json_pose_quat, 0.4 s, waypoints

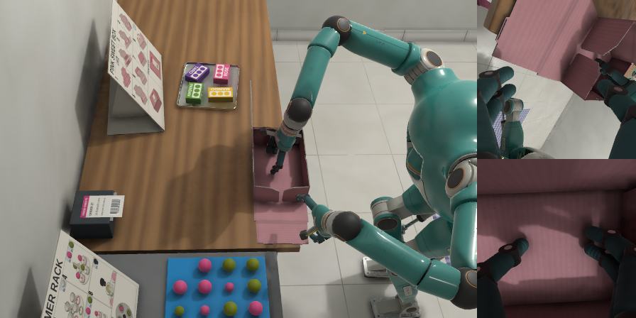R 586 -23 821, 25 -4 -97, -2 -100 4, 68, tips 0 -43 145, 12 42 147, -12 42 146. L 510 236 869, 23 -65 -72, 42 -60 68, 100, tips 0 59 146, 12 -58 147, -12 -58 146. Base. Camera 780 1123 2094, -5 -67 -74, -100 4 3
{"right": {"position": [0.586, -0.023, 0.821], "rotation": [0.020, 0.992, -0.009, 0.127], "gripper": 0.068, "thumb": [0.000, -0.043, 0.145], "index": [0.012, 0.042, 0.147], "middle": [-0.012, 0.042, 0.146]}, "left": {"position": [0.510, 0.236, 0.869], "rotation": [0.372, 0.895, 0.246, 0.024], "gripper": 0.100, "thumb": [0.000, 0.059, 0.146], "index": [0.012, -0.058, 0.147], "middle": [-0.012, -0.058, 0.146]}, "base": [0.000, 0.000, 0.000]}

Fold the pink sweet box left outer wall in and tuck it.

{"right": {"position": [0.585, -0.023, 0.809], "rotation": [0.024, 0.992, -0.009, 0.123], "gripper": 0.075, "thumb": [0.000, -0.049, 0.146], "middle": [-0.012, 0.042, 0.148]}, "left": {"position": [0.493, 0.267, 0.857], "rotation": [0.351, 0.905, 0.226, 0.082], "thumb": [0.000, 0.059, 0.145], "middle": [-0.012, -0.058, 0.147]}}
